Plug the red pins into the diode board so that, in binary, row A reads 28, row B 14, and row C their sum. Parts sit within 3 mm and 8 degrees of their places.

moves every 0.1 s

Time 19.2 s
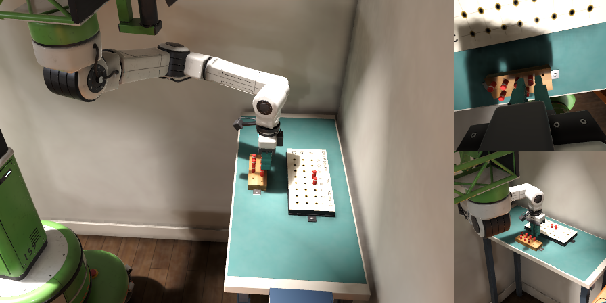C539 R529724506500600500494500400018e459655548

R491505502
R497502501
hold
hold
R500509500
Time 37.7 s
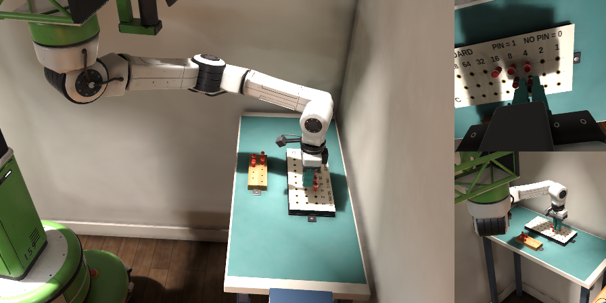C539 R560727490500600500494500400011e486654525

R499506500
R499506500
R500507500
R500508500
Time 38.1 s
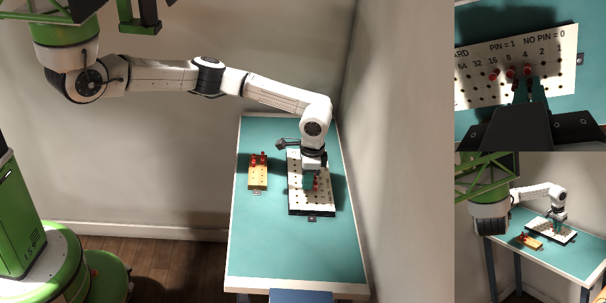C539 R560729490500600500494500400011e486655524

R500508500
R500505500
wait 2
R499502500500500500510
R499502500500500500507
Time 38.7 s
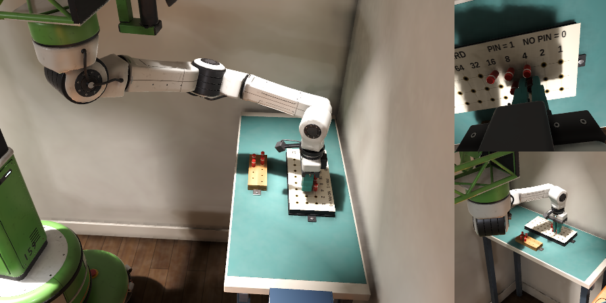C539 R560731490500600500494500400011e486656523

hold
hold
hold
hold
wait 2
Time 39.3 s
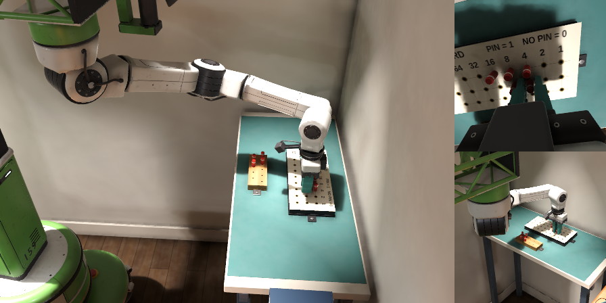C539 R560732490500600500494500400018e486656523

R500487501
R499475502
R491476507
R480485513
